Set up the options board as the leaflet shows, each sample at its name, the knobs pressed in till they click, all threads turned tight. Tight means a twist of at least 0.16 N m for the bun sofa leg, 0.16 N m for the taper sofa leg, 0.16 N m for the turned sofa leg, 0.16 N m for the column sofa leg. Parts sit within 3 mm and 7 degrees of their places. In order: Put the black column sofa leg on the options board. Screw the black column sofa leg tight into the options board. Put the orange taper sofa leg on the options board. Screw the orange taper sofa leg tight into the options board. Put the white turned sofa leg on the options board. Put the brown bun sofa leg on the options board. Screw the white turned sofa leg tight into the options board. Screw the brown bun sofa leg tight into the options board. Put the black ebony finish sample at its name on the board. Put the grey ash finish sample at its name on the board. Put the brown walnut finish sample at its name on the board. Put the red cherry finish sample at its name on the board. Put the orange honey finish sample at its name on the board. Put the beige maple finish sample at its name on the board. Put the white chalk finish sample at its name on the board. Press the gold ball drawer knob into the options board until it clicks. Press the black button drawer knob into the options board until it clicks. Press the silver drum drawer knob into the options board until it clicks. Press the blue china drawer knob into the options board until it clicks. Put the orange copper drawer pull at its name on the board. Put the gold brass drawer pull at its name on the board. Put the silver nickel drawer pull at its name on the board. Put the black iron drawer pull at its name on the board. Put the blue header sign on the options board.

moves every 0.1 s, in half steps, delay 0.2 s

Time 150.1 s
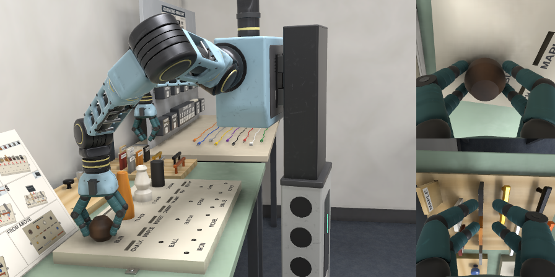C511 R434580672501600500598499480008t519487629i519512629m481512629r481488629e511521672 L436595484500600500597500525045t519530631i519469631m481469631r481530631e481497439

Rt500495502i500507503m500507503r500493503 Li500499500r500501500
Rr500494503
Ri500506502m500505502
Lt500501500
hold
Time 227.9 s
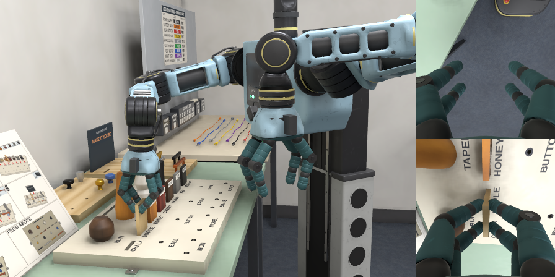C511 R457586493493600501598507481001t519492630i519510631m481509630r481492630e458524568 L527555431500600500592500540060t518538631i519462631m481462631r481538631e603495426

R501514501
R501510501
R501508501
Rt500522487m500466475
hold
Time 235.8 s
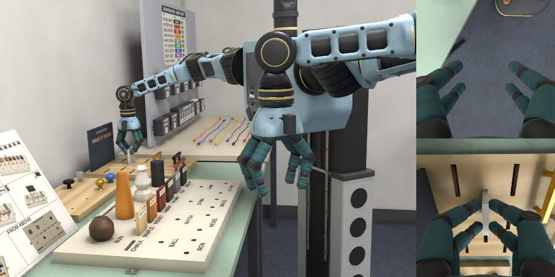C511 R420590665501600500598500479005t519489631i519511632m481511631r481489631e492512653 L527555431500600500592500540060t518538631i519462631m481462631r481538631e603495425

Rt500515492i500477487m500479488r500521488
Rt500524487i500466477m500468478r500533478
Rt500524486i500465475m500466476r500534476
R503494500
R503488500i500465475
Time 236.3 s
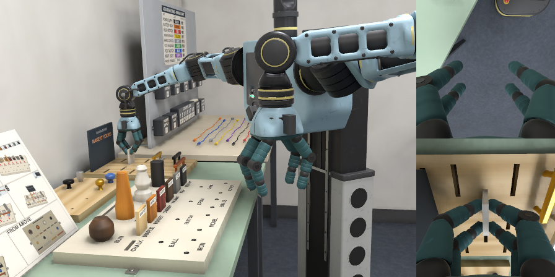C511 R420590665501600500598500479001t519491630i519509631m481509630r481491630e492512653 L527555431500600500592500540060t518538631i519462631m481462631r481538631e603495425

R503476500
R501464499
R500456489
R500454472
R499454442
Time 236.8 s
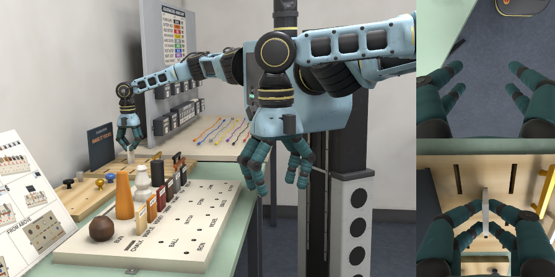C511 R420585665500600500598500479001t519491630i519509631m481509630r481491630e493511654 L527555431500600500592500540060t518538631i519462631m481462631r481538631e603495425

R497456414
R497458388
R497462374
R497466366
R498468363
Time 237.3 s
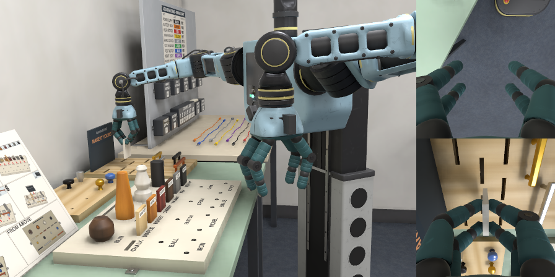C511 R419576647500600501598500479001t519491630i519509631m481509630r481491630e494509654 L527555431500600500592500540060t518538631i519462631m481462631r481538631e603495425

R498472363
R500474363
R503476363
R503476363
R505478364e441504460 Le500502500
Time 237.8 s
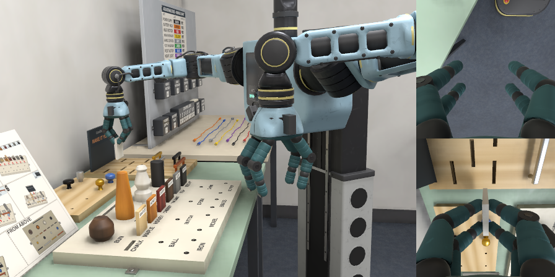C511 R418570617500600501598500479001t519491630i519509631m481509630r481491630e487511650 L527555431500600500592500540060t518538631i519462631m481462631r481538631e603495426

R505480361
R507480361
R509482363
R512486363499498499500
R513486364
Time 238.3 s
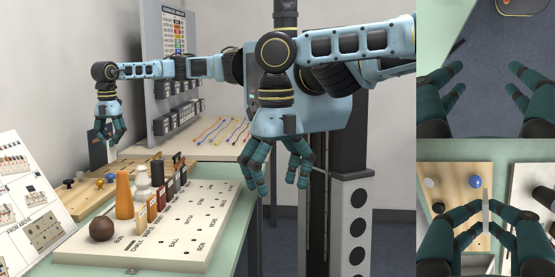C511 R419565584501600501598500479001t519491630i519509631m481509630r481491630e473512640 L527555431500600500592500540060t518538631i519462631m481462631r481538631e603495426

R514488363
R517488363497500500500
R520490363e447496406
R524492365
R526496366
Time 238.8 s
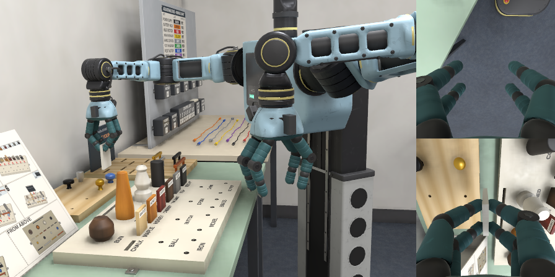C511 R422563557501600501598499480001t519491630i519509631m481509630r481491630e460513622 L527555431500600500592500540060t518538631i519462631m481462631r481538631e603495426

R527498365
R530500367
R533502367
R537504369
R541508370
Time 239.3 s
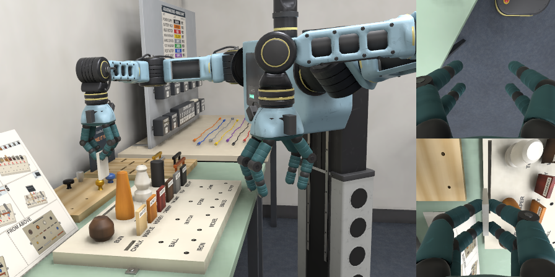C511 R427563527501600501598499480001t519491630i519509631m481509630r481491630e453513599 L527555431500600500592500540060t518538631i519462631m481462631r481538631e603495426

R545512372
R550518373497500500500
R554522375
R558528379
R562536386
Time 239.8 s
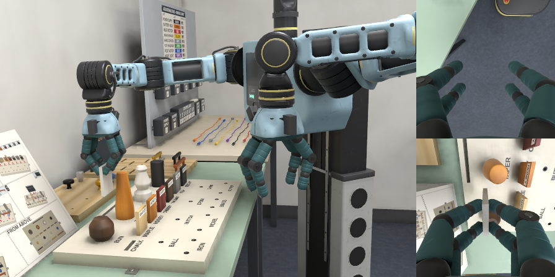C511 R437566499502600501598498480001t519491630i519509631m481509630r481491630e456514573 L527555431500600500592500540060t518538631i519462631m481462631r481538631e603495426

R565546395
R562554412
R553558431
R539554457
R523542478
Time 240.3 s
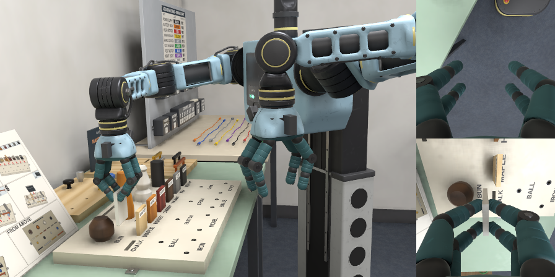C511 R451577475502600500598498480001t519491630i519509631m481509630r481491630e466518552 L527555431500600500592500540060t518538631i519462631m481462631r481538631e603495426

R510528493
R504516499
hold
hold
hold
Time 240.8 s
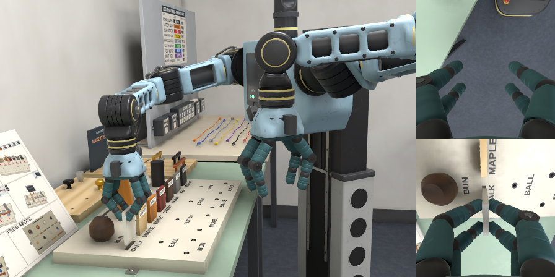C511 R453582473502600500598498480001t519491630i519509631m481509630r481491630e469521548 L527555431500600500592500540060t518538631i519462631m481462631r481538631e603495426

Rt500522487r500534475
hold
hold
hold
hold
R501498507
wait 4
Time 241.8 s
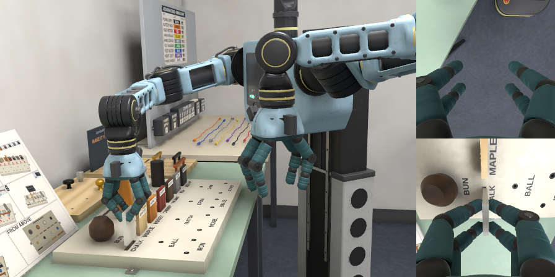C511 R453582474502600500598498480001t519491630i519509631m481509630r481491630e469521549 L527555431500600500592500540060t518538631i519462631m481462631r481538631e603495426

R500502503
R499504501
R499508501
R500510503
R501512504
R501512504
R500512503
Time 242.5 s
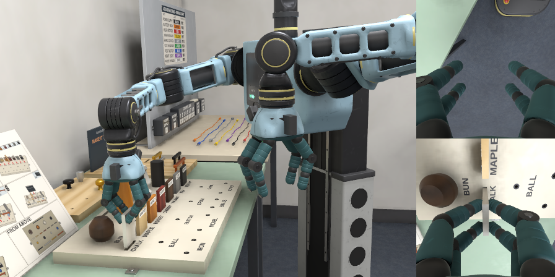C511 R453584474502600500598498480001t519491630i519509631m481509630r481491630e469522548 L527555431500600500592500540060t518538631i519462631m481462631r481538631e603495426

R500514503
R501514501
R503514503
R503512503
R501508504
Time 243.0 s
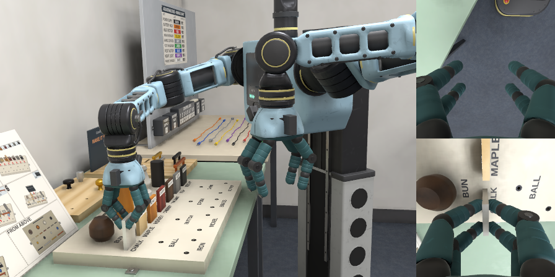C511 R453587473502600500598498480001t519491630i519509631m481509630r481491630e470523548 L527555431500600500592500540060t518538631i519462631m481462631r481538631e603495426

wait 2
Rt500516491i500472482m500473483r500527483
Rt500506498i500490496m500490496r500510496
Rt500499500i500501500m500501500r500499500
Rt500497500i500503500m500503500r500497500
R501494501t500495500i500505500m500505500r500495500
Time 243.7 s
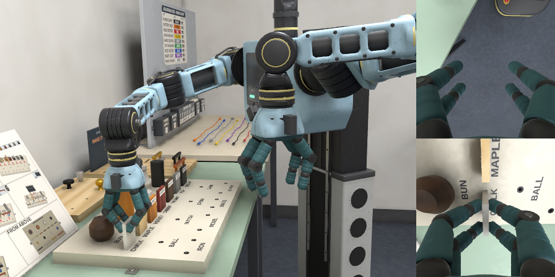C511 R453588474502600500598498480003t519490630i519509631m481510630r481491631e470524548 L527555431500600500592500540060t518538631i519462631m481462631r481538631e603495426

R501488501t500484500i500517499m500516500r500484500
R503474503i500516500
R500464506i500511500m500511500
R490454513500494500500t500497500
R476450521500488500500
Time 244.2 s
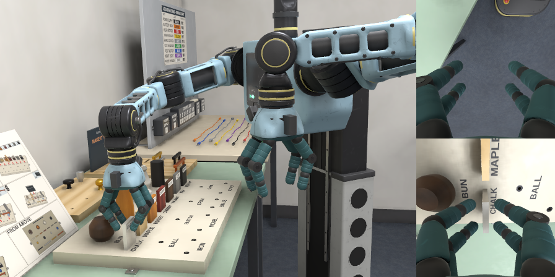C511 R453586473501600500598498480033t519475630i519525631m481524631r481476631e469522548 L527555431500600500592500540060t518538631i519462631m481462631r481538631e603495426

R453454538500478500500t500500501
R433462557500470500500
R418472577500464500500
R415480588500458500500
R420488592500456500500
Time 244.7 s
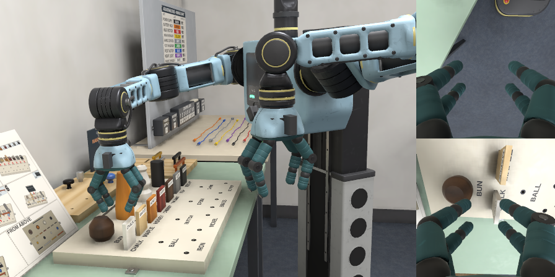C511 R444577480501600500600499494037t519473631i519526631m481527631r481473631e463518556 L527555431500600500592500540060t518538631i519462631m481462631r481538631e603495426

R427494594500454500500
R438500594500454500500
R444504594499454501500
R452508594499454501500
R456508596501454501500
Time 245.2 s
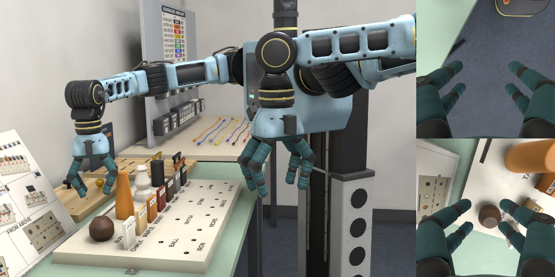C511 R428575500502600500596499527037t519473631i519526631m481527631r481473631e456517572 L527555431500600500592500540060t518538631i519462631m481462631r481538631e604495426

R463510597501452501500
R468510596501452501500
R472512597500454500500
R475512600500454500500
R479514604500454500500
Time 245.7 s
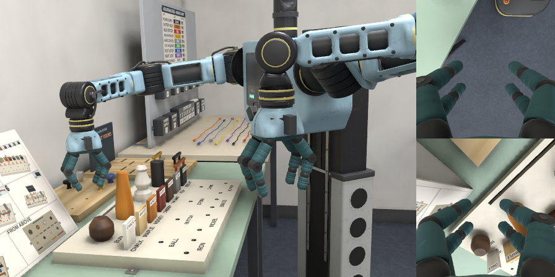C511 R418577520500600500581500559037t519473631i519526631m481527631r481473631e453518590 L527555431500600500592500540060t518538631i519462631m481462631r481538631e604495426

R484514607500454500500
R489516612500454500500
R490516616500454500500
R494518623500454500500
R497518629501456501500
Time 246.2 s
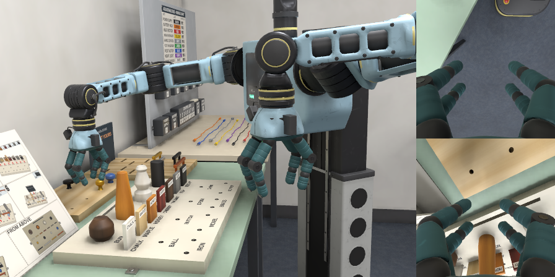C511 R414581542500600499556500583037t519473631i519526631m481527631r481473631e456518609 L527555431500600500592500540060t518538631i519462631m481462631r481538631e604495426

R501518630503460500500
R504516627501466499500
R506516615501478499500
R506516595
R503514567
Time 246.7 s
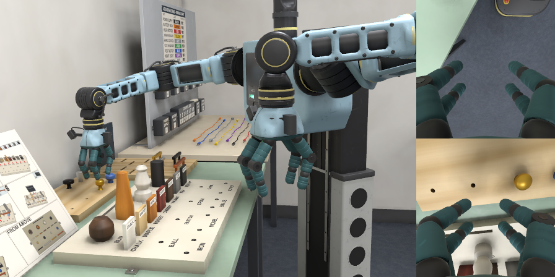C511 R414585572500600500527500596037t519473631i519526631m481527631r481473631e464518628 L527555431500600500592500540060t518538631i519462631m481462631r481538631e603495426

R502512542
R503508523
hold
hold
hold
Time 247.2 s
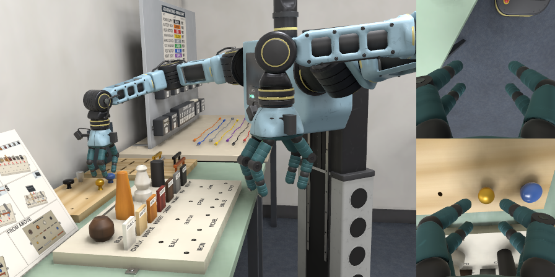C511 R414587582500600500526500597037t519473631i519526631m481527631r481473631e468518634 L527555431500600500592500540060t518538631i519462631m481462631r481538631e603495426

hold
hold
R501498499
R501498496
hold
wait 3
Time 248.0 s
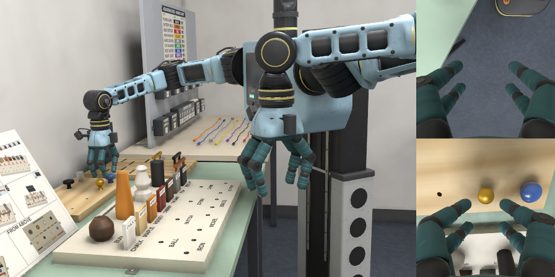C511 R414587581500600500526500596037t519473631i519526631m481527631r481473631e468518633 L527555431500600500592500540060t518538631i519462631m481462631r481538631e603495426

R503510503499500501500
R503522506
R503534506
R501536504
R501532501
R501522499
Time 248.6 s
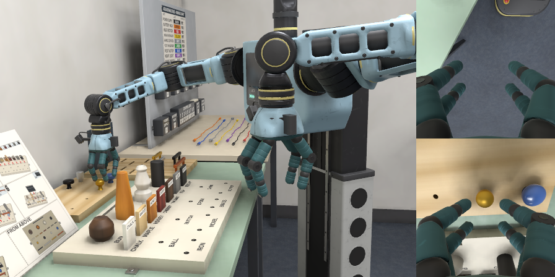C511 R414592582500600500526500596037t519473631i519526631m481527631r481473631e468519633 L527555431500600500592500540060t518538631i519462631m481462631r481538631e603495426

R503512500
hold
hold
R501500501
hold
Rt500507500i500494500m500495500r500505500
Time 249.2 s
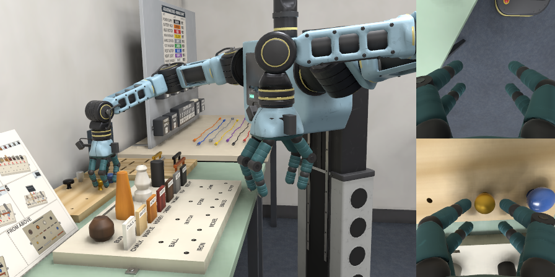C511 R414595582500600500526500596037t519473631i519526631m481527631r481473631e468520633 L527555431500600500592500540060t518538631i519462631m481462631r481538631e603495426

Rt500512500i500488500m500489500r500511500
Rt500508500m500489500r500511500
Rt500500499i500495500m500496500r500504500
Ri500501499m500496500r500504500
Rt500513495i500484494m500488495r500512495
R501498501t500523491i500471486m500474487r500526487
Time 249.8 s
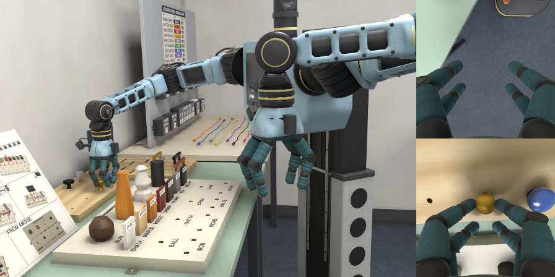C511 R414595582500600500526500596024t519479631i519520632m481517631r481483631e468520633 L527555431500600500592500540060t518538631i519462631m481462631r481538631e603495426

R501492501t500529487i500461477m500467479r500533479
R501486501t500527487m500476484r500524484
R501474501t500525488m500478486r500522486
R503464500m500479486r500521486
R510454493t499524489i500463479m500480487r500520487
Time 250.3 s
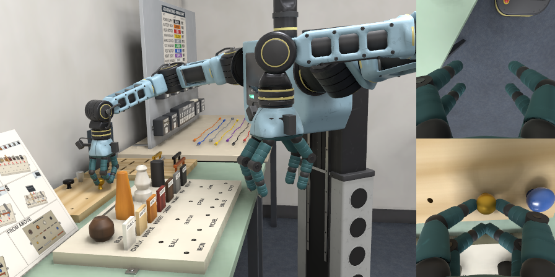C511 R414594582500600500526500596019t519483630i519519631m481505626r481495626e468520633 L527555431500600500592500540060t518538631i519462631m481462631r481538631e603495426

R520444483500498500500e503480506
R539438465e500480503
R559434446e497478500
R576436426
R585440412501498499500t501523490i500464480m500481488r500519488
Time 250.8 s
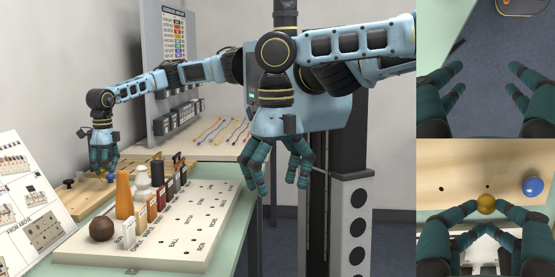C511 R419582577499600500526501597019t518483630i519519631m481505626r481495626e469516635 L527555431500600500592500540060t518538631i519462631m481462631r481538631e603495426

R586450402
R586458396501498499500
R583466391501498499500
R581470388501496499500t500522490m500482489r500518489
R578476385i500465480
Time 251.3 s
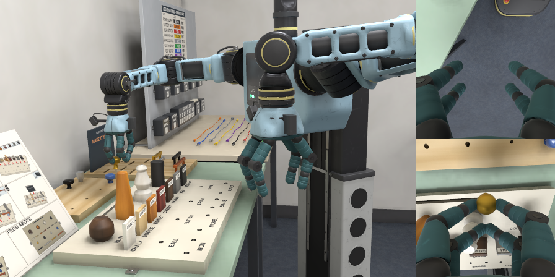C511 R437571556499600501525499597019t519483630i519519631m481505626r481495626e463514627 L527555431500600500592500540060t518538631i519462631m481462631r481538631e603495426

R575482382i500465481e457494399
R571490381499498499500
R568496378
R564502376499496499500
R561508376
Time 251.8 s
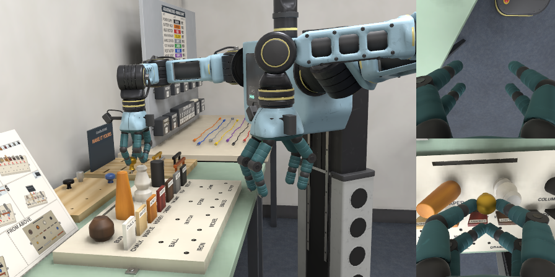C511 R451568533500600502523498597019t519483630i519519631m481505626r481495626e455514605 L527555431500600500592500540060t518538631i519462631m481462631r481538631e603496426

R558518376500498500500
R554524375500498500500
R550534376
R548542378499498499500
R545552383
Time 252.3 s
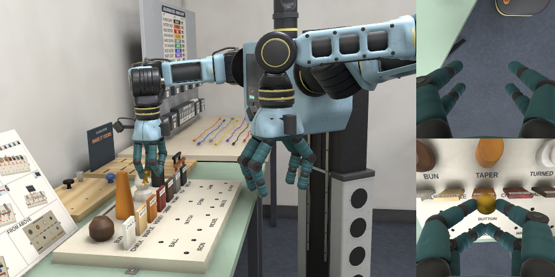C511 R464571505500600503521497598019t519483630i519519631m481505626r481495626e455516577 L527555431500600500592500540060t518538631i519462631m481462631r481538631e603496426

R541558390
R534560406
R526556424
R516546451
R509532475
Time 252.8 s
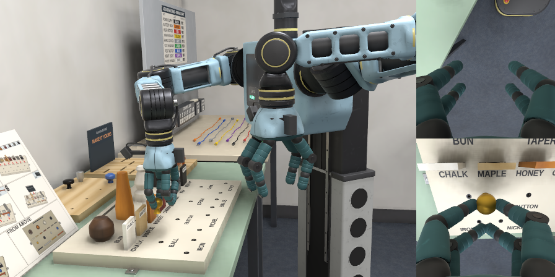C511 R473583481501600504520496598019t519483630i519519631m481505626r481495626e465522554 L527555431500600500592500540060t518538631i519462631m481462631r481538631e603496426

R503518492
R501510499
hold
hold
hold
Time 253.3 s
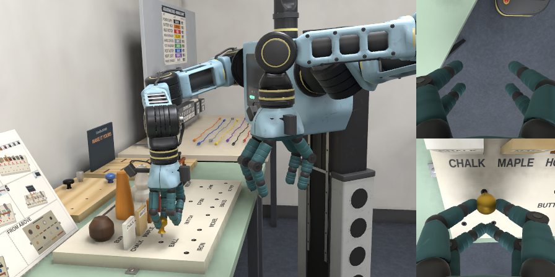C511 R475589476501600503520497598019t519483630i519519631m481505626r481495626e468524550 L527555431500600500592500540060t518538631i519462631m481462631r481538631e603496426

Rt500521491i500464480
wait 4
R500498506
hold
hold
hold
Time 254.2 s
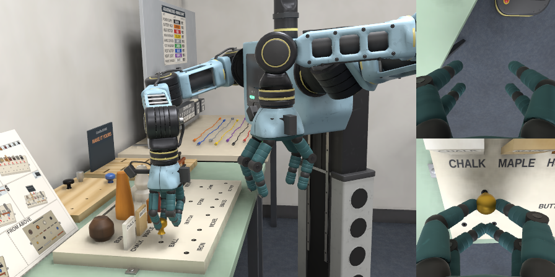C511 R474589476501600503520497598019t519483630i519519631m481505626r481495626e468524551 L527555431500600500592500540060t518538631i519462631m481462631r481538631e603496426

hold
R501500501
R500502500
R500504500
R499504499501500499500
R500506500
R500506500
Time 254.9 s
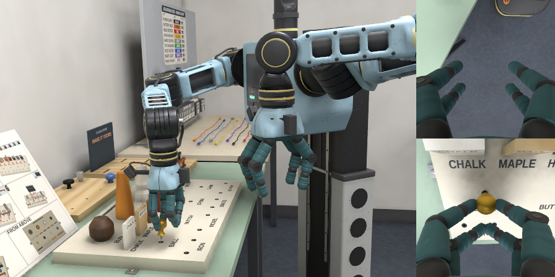C511 R474590475501600503520497598019t519483630i519519631m481505626r481495626e468524550 L527555431500600500592500540060t518538631i519462631m481462631r481538631e603496426

R501508501
R500508503
R501510504
R501510504
R503508503
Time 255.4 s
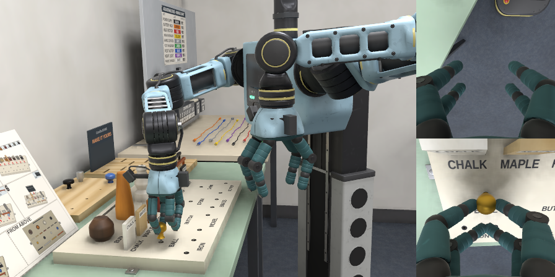C511 R474592475502600503520496598019t519483630i519519631m481505626r481495626e469525549 L527555431500600500592500540060t518538631i519462631m481462631r481538631e603496426

R501506501
hold
hold
hold
R503506503
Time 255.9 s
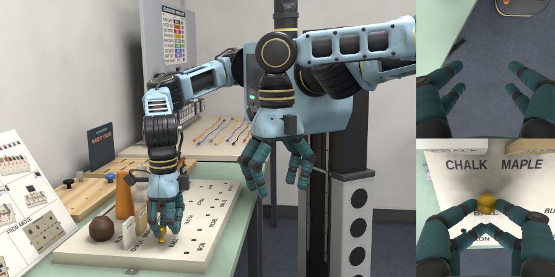C511 R474593475502600503520496598019t519483630i519519631m481505626r481495626e469526549 L527555431500600500592500540060t518538631i519462631m481462631r481538631e603496426

R503512503
R501516501
R500518503
R500520503
R500522503
Rt499523489i500465481
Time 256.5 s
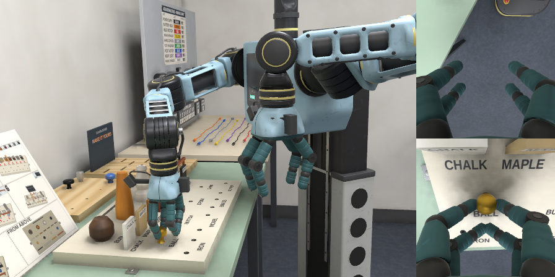C511 R474594475501600503520497598020t519483630i519519631m481505626r481495626e470526549 L528555431500600500592500540060t518538631i519462631m481462631r481538631e603496426

R500518503
R500512503t499524489i500463480m500480488r500520488
R501504504t500525488i500461478m500479486r500521486
R501496504m500478486r500522486
R503492503
